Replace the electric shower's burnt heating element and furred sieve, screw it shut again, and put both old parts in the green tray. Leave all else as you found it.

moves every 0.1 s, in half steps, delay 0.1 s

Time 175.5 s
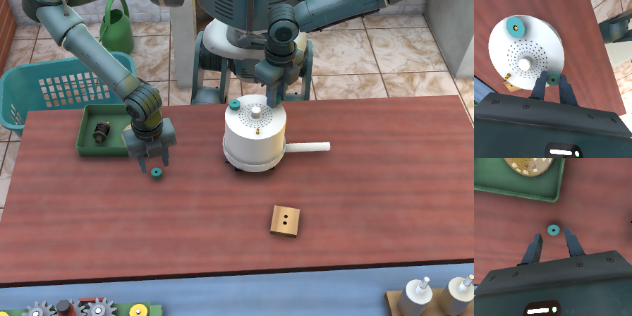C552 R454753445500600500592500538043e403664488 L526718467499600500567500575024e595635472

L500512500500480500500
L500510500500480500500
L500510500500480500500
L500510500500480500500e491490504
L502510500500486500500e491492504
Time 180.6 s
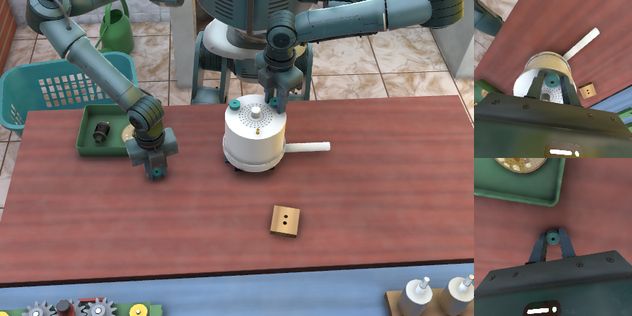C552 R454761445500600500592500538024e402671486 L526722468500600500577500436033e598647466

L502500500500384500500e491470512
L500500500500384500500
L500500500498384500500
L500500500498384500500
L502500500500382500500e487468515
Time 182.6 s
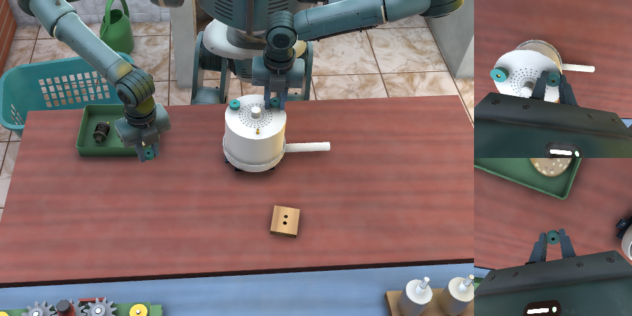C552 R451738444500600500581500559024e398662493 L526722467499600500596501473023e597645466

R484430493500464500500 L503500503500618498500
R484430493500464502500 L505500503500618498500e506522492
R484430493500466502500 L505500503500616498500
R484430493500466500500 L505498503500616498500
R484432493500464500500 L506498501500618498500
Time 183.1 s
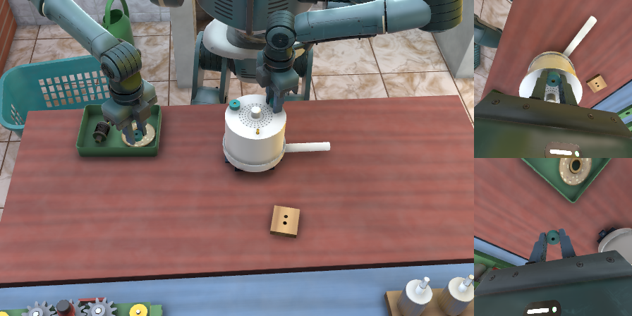C552 R447721443500600500561500579024e397657497 L526722467499600500535500406023e599650464

R486436493500466500500 L506498501500616498500e505514497
R491450496500474500500 L506498501500616498500
R493466497500476500500 L506498499500616498500
R497484497500452502500 L506498499498616499500
R500494498500424502500e501500498 L505498497498618499500e503516495
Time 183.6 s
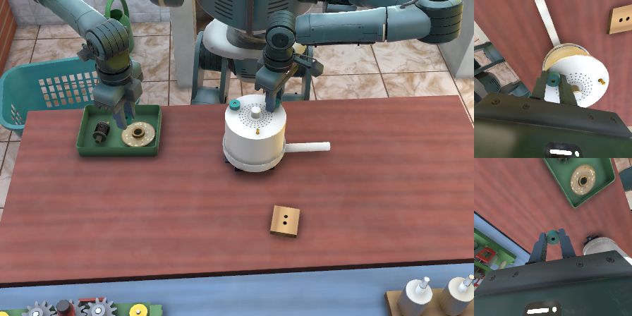C552 R444708442500600500536500593024e396654499 L526722468499600501437500422023e600655463

R500500500502408500500 L505498497498618499500
R500500500500402500500 L503498497498618499500
R500502500500402500500 L503498495498616499500
R502502500500402500500e500506498 L501498496498618499500e501512498
R500500500502402500500 L501498496498618499500
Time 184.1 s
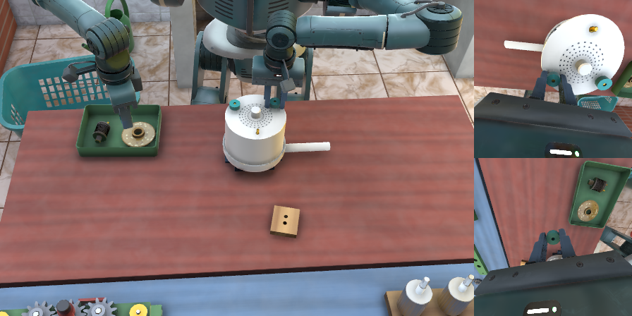C552 R444708442500600500448500585024e396656499 L526722468500600501404499526023e600661461

R500498500500402500500 L501498496498600500510
R500500500500402500500 L499498496498524500500
R500502500500402500500e500506498 L500498498500440500500e497484503
R500500500502402500500 L500500500500394500500
R500500500500406500500 L500500500500384500500
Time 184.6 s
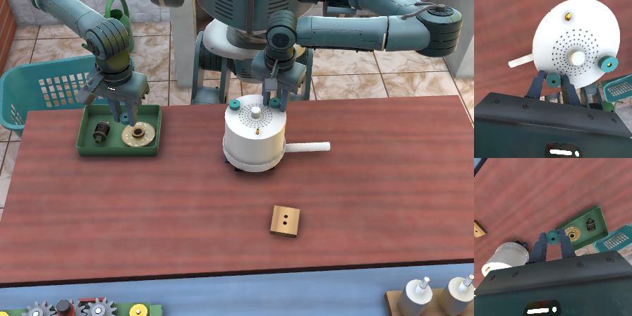C552 R444708441500600500401500515024e396658498 L526722467499600500404499526033e601661461

R500500500500426500500 L500500500500384500500e497480505
R500500500500450500500 L500500500500382500500
R500500500500474500500 L500500500500382500500
L500500500500382500500
L500500500500384500500e499476506
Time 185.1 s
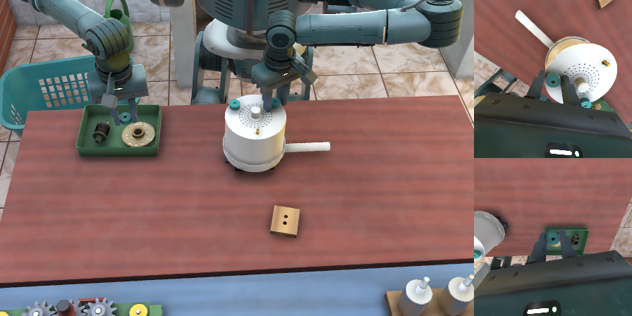C552 R444708442500600500403500475024e395660498 L526722468500600500422500437033e600657462

L500500500500384500500
L500500500498384500500
L500500500498384500500
L500500500500382500500e494476508
L500500500500382502500
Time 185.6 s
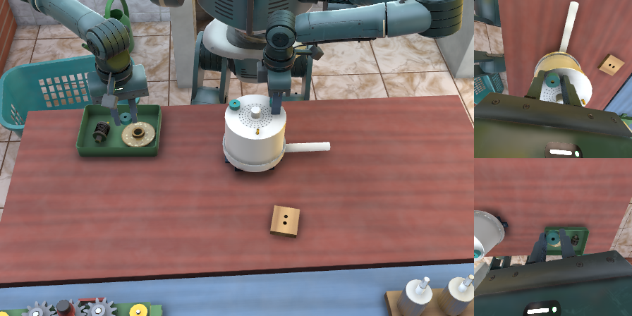C552 R444708441500600500403500475024e395660498 L526722468500600500514500401033e599652464

L500500500500382502500
L502500500500384500500e494474510
L502500500500382500500
L500500500500382500500
L500500500500382500500
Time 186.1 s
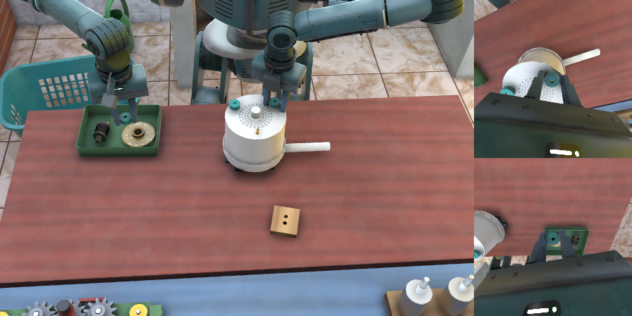C552 R444708442500600500403500475024e395660498 L526722467500600500593501463033e598646466

L500500500500382500500e489470513
L500500500500384500500
L500500500498384500500
L500500500500384500500
L502500500500392500500e486468518
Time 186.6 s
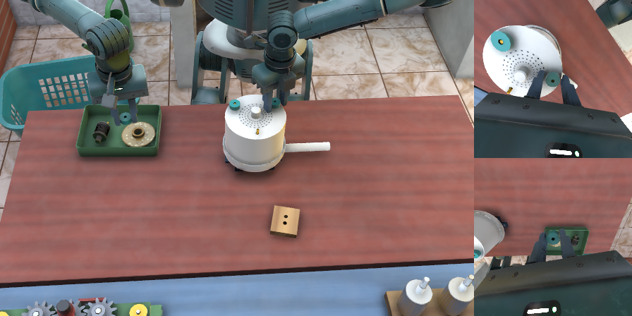C552 R444708442500600500403500475024e395660498 L526722467500600500578500562033e595639469

L502500500500430500500
hold
hold
L500500500500500500500
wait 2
L500500500500546500485
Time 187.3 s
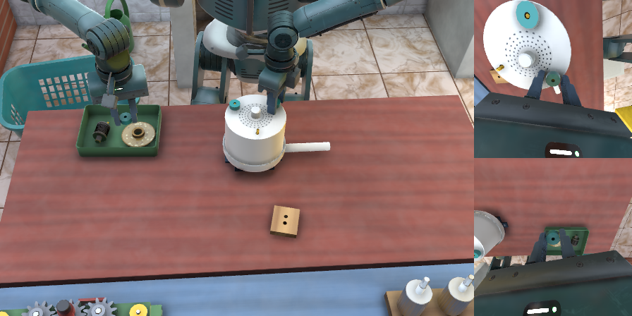C552 R444708442500600500403500475024e395660498 L526722467500600500546500589033e593635471

L498500500500594500500
L500500500500616500500
L500500502500616498500
L500500502500618498500
L502500501501616498492e509524488
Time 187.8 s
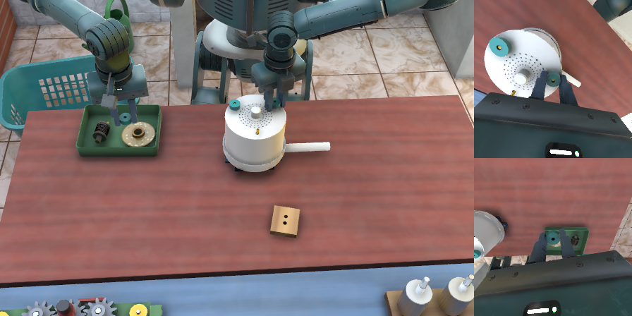C552 R444708441500600500403500475024e395660498 L526722467499600500594501535024e596641468

L502500501502618500500
L502500501502618500504
L502498501500618498500
L502498501500616498500e506522492
L502498501500616498500
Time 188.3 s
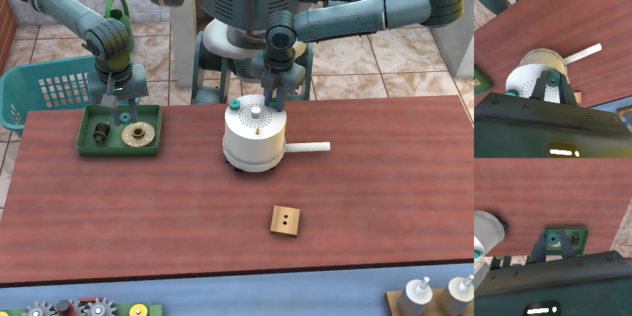C552 R444708441500600500403500475024e395660498 L526722467499600500577500437024e598648465

L504498501500618498500e505518495
L504498499500616498500
L504498499500618498500
L504498499500618498500e503518495
L504498499500618498500
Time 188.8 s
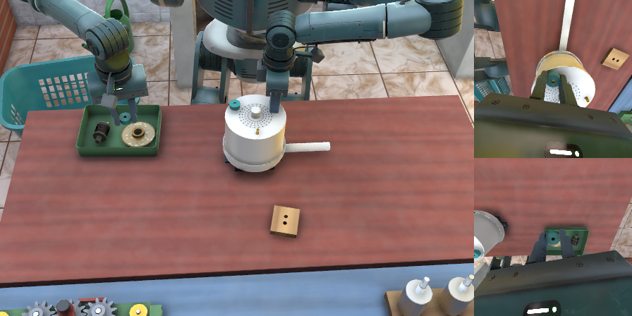C552 R444708441500600500403500475024e395660498 L526722468499600500474500404024e600655463

L504498499500616498500
L504498499500616498500e501516496
L502498500500616498500
L501498498500618498500
L501498498498618499500e501514496
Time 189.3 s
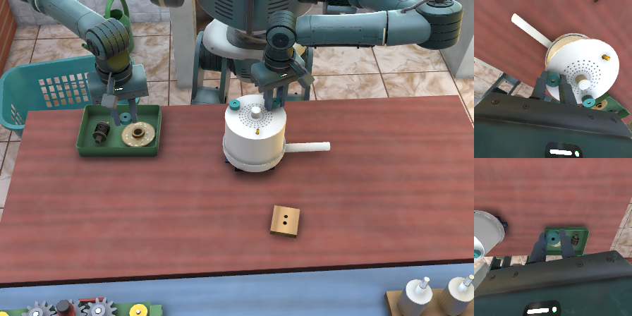C552 R444708441500600500403500475024e395660498 L526722468499600501403500474024e600660461

L501498498498618499500
L501498498500616498500
L501498498500600498510e501508498
L500498498500524500500
L500498498498440500500
